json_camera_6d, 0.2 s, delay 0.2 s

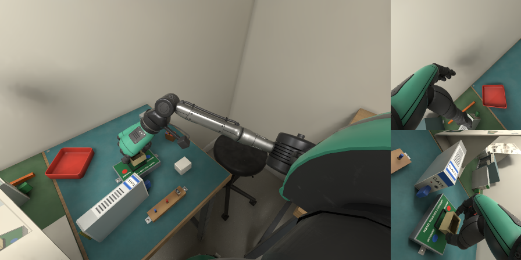R -192 83 554, -28 44 85, -73 48 -49, 26, tips 15 17 124, 15 73 125, 6 44 64, -10 41 57, -21 40 52. L -431 -78 328, -3 70 71, 52 62 -59, 96, tips 15 12 123, 21 -106 124, 4 -106 125, -13 -107 122, -28 -104 102. Base. Camera 526, 3 -70 -71
{"right": {"position": [-0.192, 0.083, 0.554], "rotation": [0.627, 0.757, -0.186, -0.726, 0.480, -0.492], "gripper": 0.026, "thumb": [0.015, 0.017, 0.124], "index": [0.015, 0.073, 0.125], "middle": [0.006, 0.044, 0.064], "ring": [-0.010, 0.041, 0.057], "little": [-0.021, 0.040, 0.052]}, "left": {"position": [-0.431, -0.078, 0.328], "rotation": [0.853, -0.354, 0.383, 0.521, 0.619, -0.588], "gripper": 0.096, "thumb": [0.015, 0.012, 0.123], "index": [0.021, -0.106, 0.124], "middle": [0.004, -0.106, 0.125], "ring": [-0.013, -0.107, 0.122], "little": [-0.028, -0.104, 0.102]}, "base": [0.000, 0.000, 0.000]}

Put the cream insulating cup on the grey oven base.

{"right": {"position": [-0.192, 0.085, 0.556], "rotation": [0.624, 0.758, -0.190, -0.729, 0.476, -0.492], "gripper": 0.012, "thumb": [0.016, 0.035, 0.121], "index": [0.017, 0.055, 0.121], "middle": [0.006, 0.044, 0.063], "ring": [-0.010, 0.041, 0.057], "little": [-0.022, 0.042, 0.051]}, "left": {"position": [-0.432, -0.078, 0.329], "rotation": [0.854, -0.354, 0.382, 0.520, 0.619, -0.589], "gripper": 0.096, "thumb": [0.015, 0.012, 0.123], "index": [0.021, -0.106, 0.124], "middle": [0.004, -0.106, 0.125], "ring": [-0.013, -0.107, 0.122], "little": [-0.028, -0.104, 0.102]}, "base": [0.000, 0.000, 0.000]}
